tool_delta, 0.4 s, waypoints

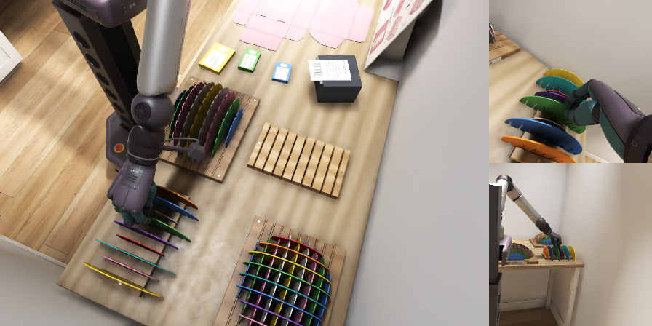R -197 664 202, -7 98 -17, -36 -18 -91, 0, tips 15 42 124, 24 54 125, 6 54 125, -10 40 59, -21 40 54. Base. Camera 754, 2 90 44, 100 -3 0

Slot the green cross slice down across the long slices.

R500503432t502516493i498492497m499492496r500501498l500501498 B500500500
